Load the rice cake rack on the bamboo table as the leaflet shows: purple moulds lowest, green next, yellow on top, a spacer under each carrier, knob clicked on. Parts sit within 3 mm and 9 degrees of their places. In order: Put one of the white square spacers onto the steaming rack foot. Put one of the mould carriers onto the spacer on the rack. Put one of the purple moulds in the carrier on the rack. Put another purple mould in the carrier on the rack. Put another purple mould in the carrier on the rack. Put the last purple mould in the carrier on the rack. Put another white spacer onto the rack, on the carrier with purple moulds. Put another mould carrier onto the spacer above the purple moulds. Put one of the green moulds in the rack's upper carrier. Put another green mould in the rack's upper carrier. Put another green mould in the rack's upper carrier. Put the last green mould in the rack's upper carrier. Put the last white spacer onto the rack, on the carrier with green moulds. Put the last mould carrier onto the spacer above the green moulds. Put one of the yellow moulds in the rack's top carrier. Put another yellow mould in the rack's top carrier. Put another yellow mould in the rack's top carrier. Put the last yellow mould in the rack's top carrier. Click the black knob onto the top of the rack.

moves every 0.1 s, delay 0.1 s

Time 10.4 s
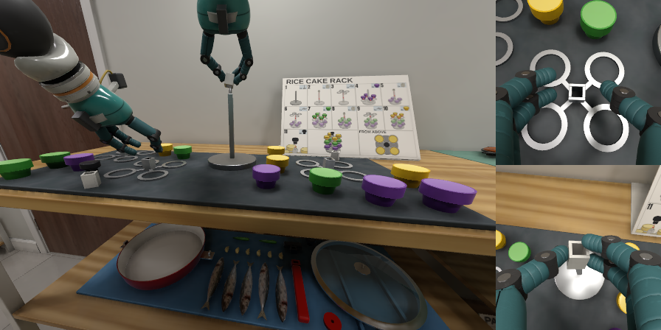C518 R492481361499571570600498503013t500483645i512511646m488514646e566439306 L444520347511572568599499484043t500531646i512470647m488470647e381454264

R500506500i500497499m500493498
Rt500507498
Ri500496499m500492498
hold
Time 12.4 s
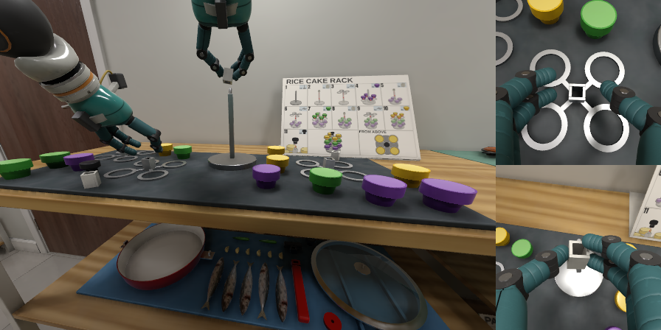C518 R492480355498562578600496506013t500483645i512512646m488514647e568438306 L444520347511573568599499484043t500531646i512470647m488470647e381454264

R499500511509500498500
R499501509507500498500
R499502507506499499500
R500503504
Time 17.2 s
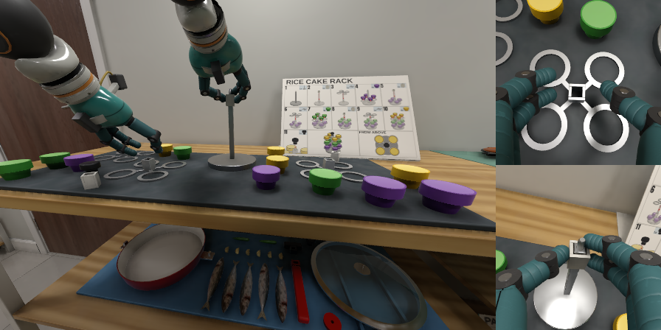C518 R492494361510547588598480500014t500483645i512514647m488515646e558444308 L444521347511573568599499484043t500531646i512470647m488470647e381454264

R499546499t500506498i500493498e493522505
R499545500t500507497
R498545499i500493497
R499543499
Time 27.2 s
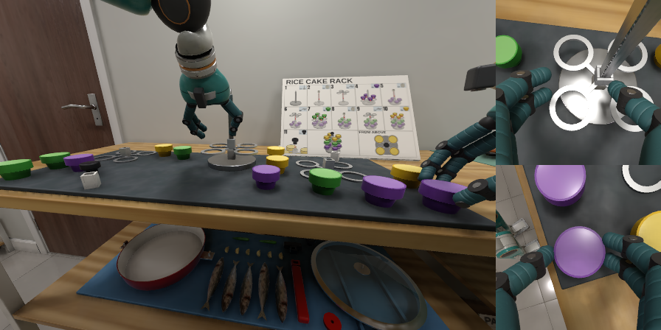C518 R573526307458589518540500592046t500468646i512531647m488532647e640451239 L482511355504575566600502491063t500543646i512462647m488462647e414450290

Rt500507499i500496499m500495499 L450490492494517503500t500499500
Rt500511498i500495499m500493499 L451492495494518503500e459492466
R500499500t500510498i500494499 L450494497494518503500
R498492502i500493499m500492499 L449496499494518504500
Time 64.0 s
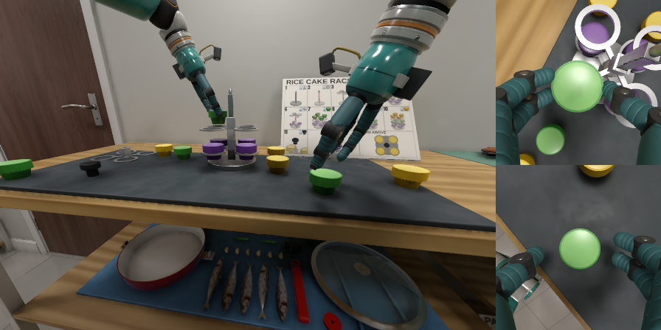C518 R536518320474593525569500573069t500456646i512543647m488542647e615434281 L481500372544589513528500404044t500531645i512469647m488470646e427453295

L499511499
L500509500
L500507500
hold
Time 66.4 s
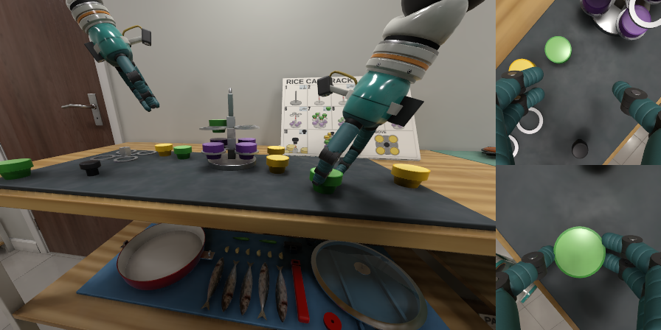C518 R536525320474593525569500573044t500469645i512531646m488530647e614436284 L442496358537590522551500414069t500544645i512458647m488457647e395446277

R490474509 L451506483498490502500
R483466516 L450508483498490502500e479498473
R477466521 L451510483499491501500
R474469524 L452510483499491501500
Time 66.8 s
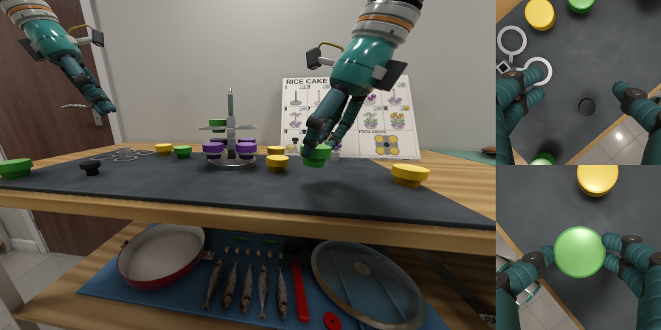C518 R531513325474593525569500573044t500469645i512530647m488530647e612432284 L420499350532591525563499422069t500544645i512458647m488457647e383446265

R471472526e471486514 L452513483499491501500
R470475528 L452515483499491501500
R468479530 L453516484499490502500
R468485530 L454518484499490502500
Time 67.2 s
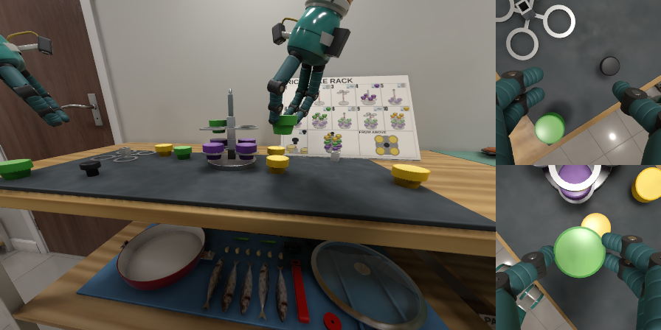C518 R518502337474593525569500573044t500469645i512530647m488530647e600427290 L399505343527592528573500432069t500544645i512458647m488457647e376448253

R468493530 L457521485499491501500
R470501528 L461524486499492501500
R478504521 L474522491499494501500
R487504514 L487517496499496501500
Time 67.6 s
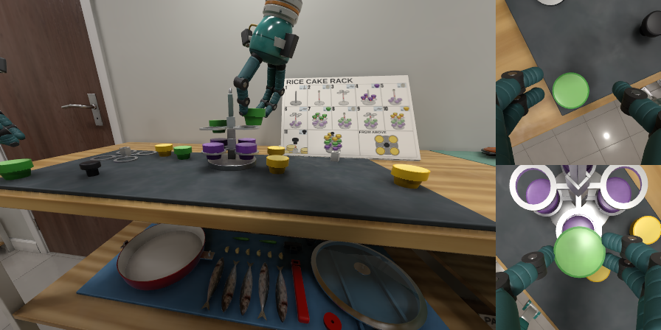C518 R505500349474593524569500573044t500469645i512530647m488530647e585428298 L381514337522593530582500442069t500544645i512458647m488457647e371451245

R495502507e491499502 L496509499
Re496498500 Le501497500
hold
R500500499
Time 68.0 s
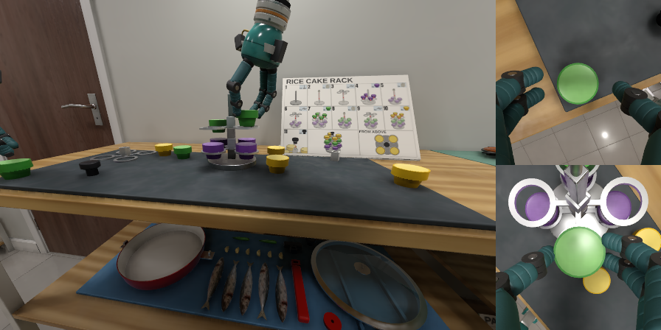C518 R502500352474593525569500573044t500469645i512530647m488530647e580429300 L379517336520593530583500444069t500544645i512458647m488457647e371451245

hold
R500501500
R500504500 L500500500
R499508500
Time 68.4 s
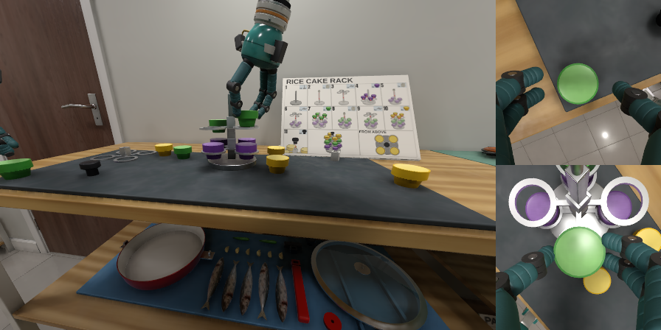C518 R502501352474593525569500573044t500469645i512530647m488530647e580429300 L379517336520593530583500444069t500544645i512458647m488457647e371451245

R499509499
R500508499
R500505500
R500503500
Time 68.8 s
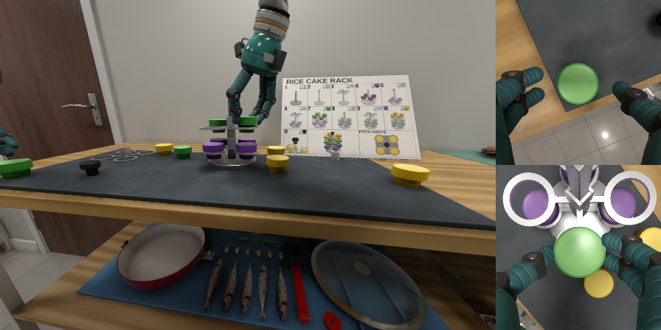C518 R502504351474593525569500573044t500469645i512530647m488530647e580430300 L379517336520593530583500444069t500544645i512458647m488457647e371451245

hold
hold
hold
Rt500504499i500496499m500496499 L500505500t500495500i500505500m500505500
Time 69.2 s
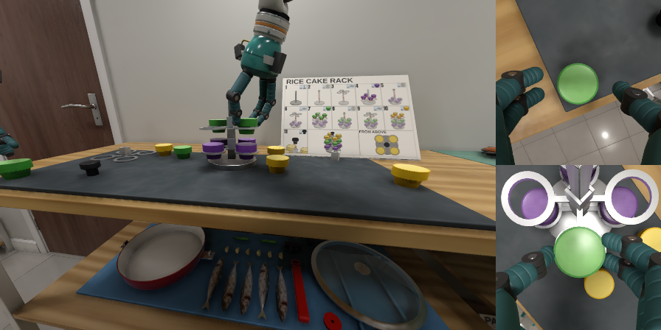C518 R502505351474593525569500573044t500469645i512530647m488530647e580431301 L379517336520593530583500444069t500544645i512458647m488457647e371451245

Rt500499500i500499500m500499500 L500511499
Rt500499500i500502500m500502500 L500515499t500495500i500505500m500505500
Rt500498500i500503500m500503500 L499516500t500495500i500505500m500505500
R500497501t500497500i500504500m500504500 L500513500t500495500i500505500m500505500
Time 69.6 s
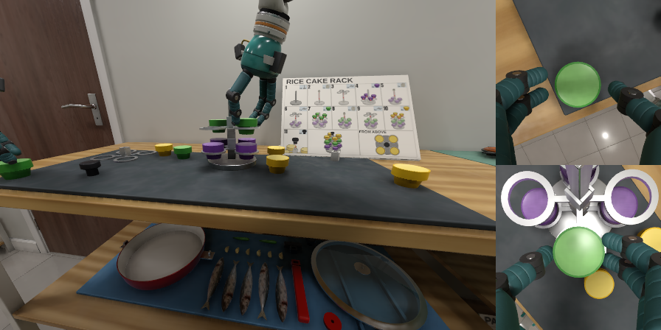C518 R502505351474593525569500573047t500467645i512532647m488532647e580431301 L379522336520593530583500444059t500539645i512462647m488462647e371452245

R502492501t500494500i500506500m500506500 L500508500t500495500i500505500m500505500
R509486502 L500504500t500495500i500505500m500505500
R519483504501499501500 L500501500t500495500i500505500m500505500
R532485509503498503500 Lt500495500i500505500m500505500
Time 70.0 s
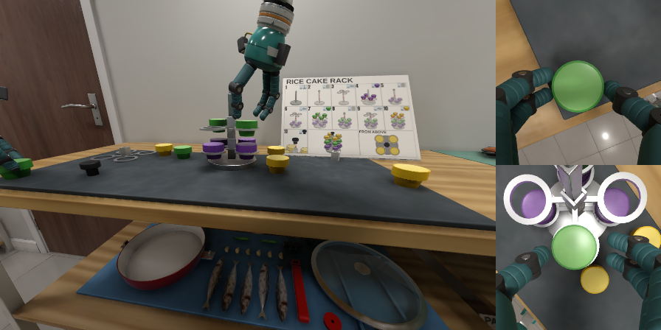C518 R505500352474593525569500573058t500462645i512537647m488537647e581430300 L379526336520593530583500444048t500533645i512468647m488467647e371453246

R543490512504498504500e538503486 Lt500501500i500501500m500505500
R548497513504498505500e541507484 Lt500498499i500502499m500502499
R549502512504498505500e541512483 Lt500494499i500505499m500503499
R548508512504498505500e538517484 Lt500489498i500506499m500505499
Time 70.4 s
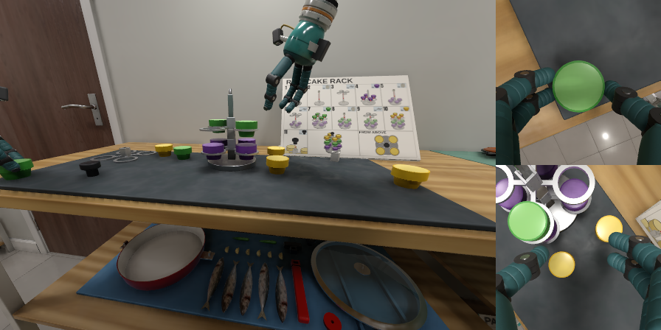C518 R523497357467589530566500575059t500461645i512538647m488538647e597432294 L379526336520593530583500444046t500533645i512469647m488470647e371453246

R548514512503498505500e534518484 L501499500i500506499
R547516512504498505500 L503491500i500507499m500507499
R546520511504498504500 L508484500
R544521511504498505500 L522476502
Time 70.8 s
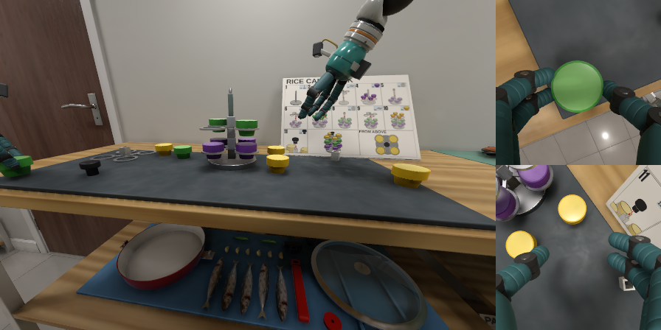C518 R544503363459585534564500577059t500461645i512538647m488538647e612439287 L380523336520593530583500444044t500531645i512469647m488470647e371453245

R543524511504498505500 L535474503t500491498
R540528510504498504500 L544476504
R533529508504498504500 L548480504
R522526505503499503500 L550483504e508489512
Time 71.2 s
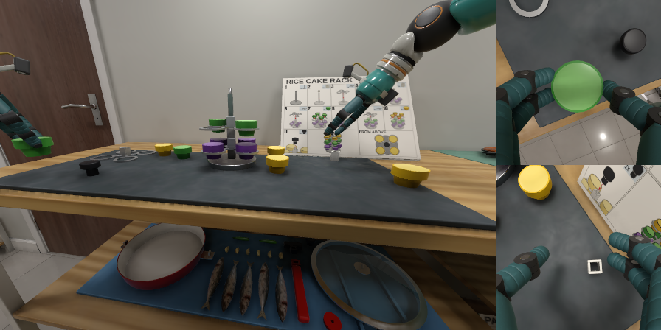C518 R562514367453580537562500579059t500461645i512538647m488538647e621448282 L396513337520593530583500444044t500531645i512469647m488470647e372449246

R511519503502499502500 L551484504
R503509501 L551486504
L552489504
L552489504
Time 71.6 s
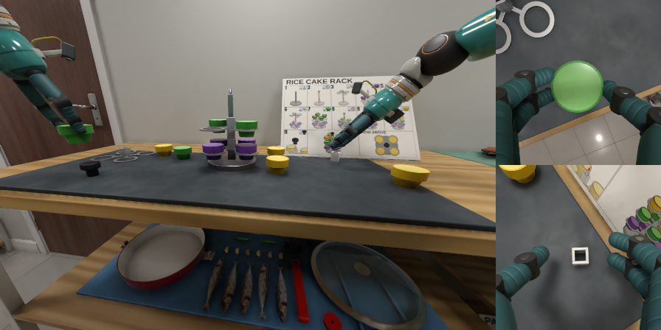C518 R566521368450578538560500580059t500461645i512538647m488538647e624453281 L418507339520593530583500444044t500531645i512469647m488470647e376446252

R500500500 L552490504e517490522
L553491504
L553491504
L552491505
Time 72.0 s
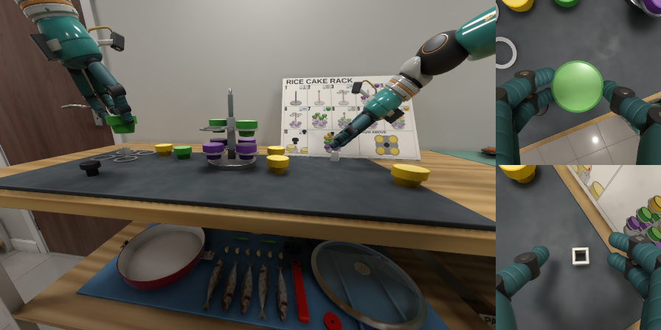C518 R566521368450578538561500580059t500461645i512538647m488538647e624453281 L441502341520593530583500444044t500531645i512469647m488470647e383442262

L552492506
L552493507e532490526
L552494508501500500500
L549497512
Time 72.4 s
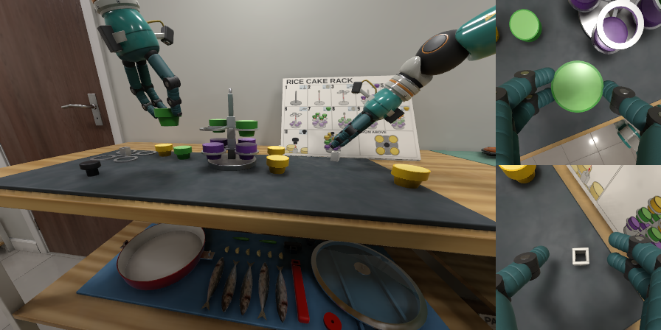C518 R566521368450578538561500580059t500461645i512538647m488538647e624453281 L464499343520593530583500444044t500531645i512469647m488470647e395439274

L544501516
L531504517
L518505514
L507503507
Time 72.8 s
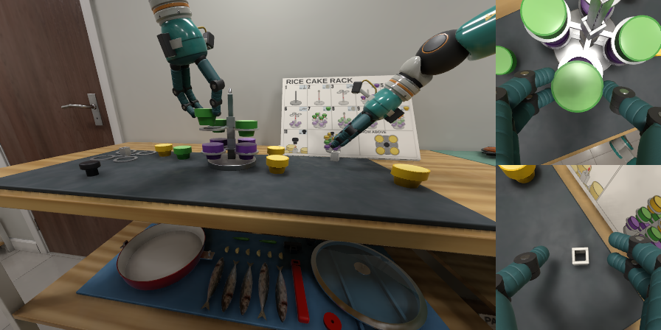C518 R566521368450578538561500580059t500461645i512538647m488538647e624453281 L481500350520593530583500444044t500531645i512469647m488470647e410439284

hold
L500500500
hold
Rt500504500i500496500m500496500 L500501500
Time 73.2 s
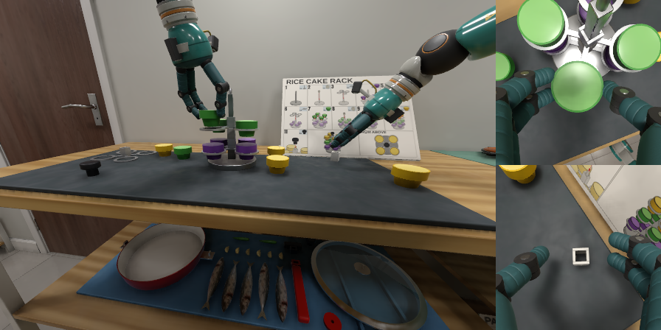C518 R566521368450578538561500580059t500461645i512538647m488538647e624453281 L482500351520593530583500444044t500531645i512469647m488470647e412440286

Rt500505500i500495500m500495500 L500505500
Rt500505500i500495500m500495500 L501509500
Rt500505500i500495500m500495500 L501510500
Ri500497500m500497500 L500509500
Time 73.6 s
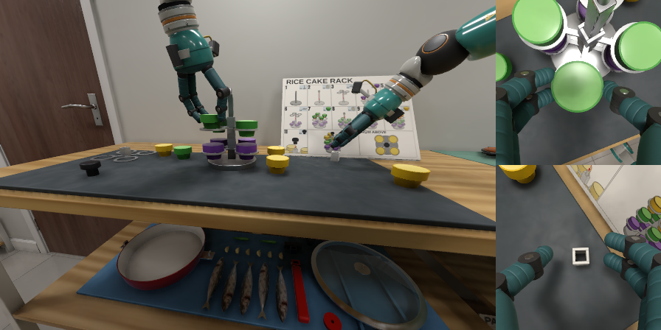C518 R566521368450578538561500580050t500466645i512533647m488533647e624453281 L482503351521593530583500444044t500531645i512469647m488470647e412441286

Ri500497500m500497500 L500507500
Rt500503499i500497499m500497499 L500504500
Rt500501500i500499500m500499500
hold
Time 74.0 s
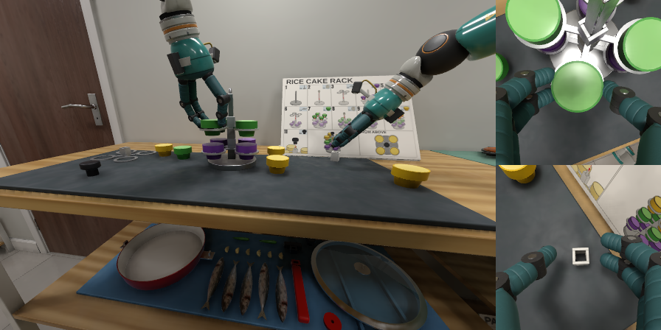C518 R566521368450578538561500580043t500470645i512530646m488530647e624453281 L482505351520593530583500444044t500531645i512469647m488470647e412442287

Rt500499500
Rt500499500
Lt500493498i500506499m500505499
Lt500498500i500502500m500502500
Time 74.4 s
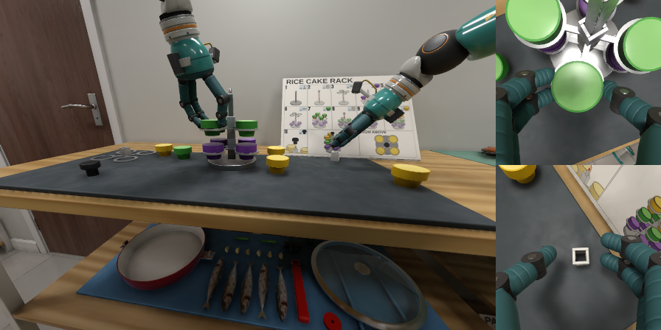C518 R566521368450578538561500580044t500469645i512530647m488530647e624453281 L482505351520593530583500444044t500531645i512469647m488470647e412442287

Lt500501500i500499500m500499500
Lt500502500i500498500m500498500
Lt500503500i500496500m500496500
L500497500t500504500i500496500m500496500
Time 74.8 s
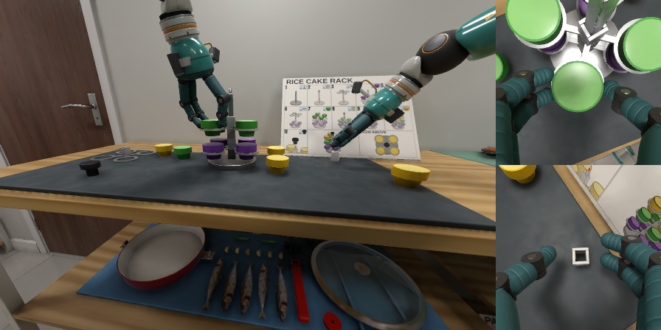C518 R566521368450578538561500580044t500469645i512530647m488530647e624453281 L482505351520593530583500444048t500533646i512468647m488468647e412442287

L499493500t500511500i500490500m500489500
L495486503m500491500
L490482507500499500500
L481484514500497500500e496494495
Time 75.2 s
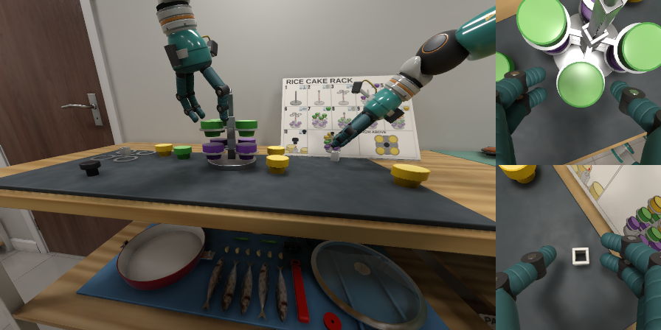C518 R566521368450578538561500580044t500469645i512530647m488530647e624453281 L481501352521593530583500444066t500543646i512459647m488459647e412441286

L473491520500496500500
L467502524500495500500
L465512526500494500500
L466520526500494500500
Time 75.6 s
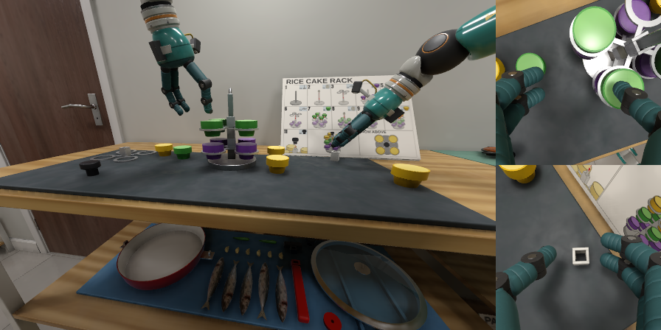C518 R566521368450578538561500580044t500469645i512530647m488530647e624453281 L468499361519593531586500450069t500544646i512458647m488458647e410441285

L470526525500495500500
L475532522500495500500
L481532519500495500500
L489526513501496500500
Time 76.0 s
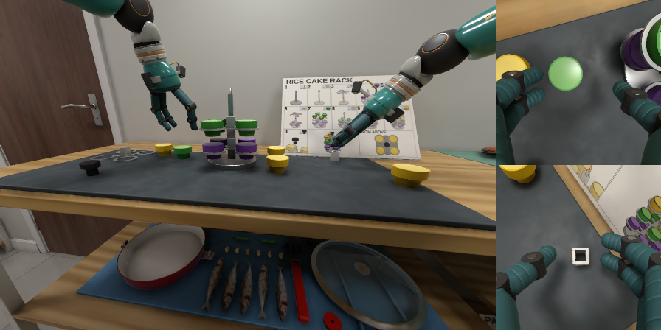C518 R566521368450578538561500580044t500469645i512530647m488530647e624453281 L456511372516593532590499457069t500544646i512458647m488458647e409449287

L496517508
L499508503
hold
L501501500
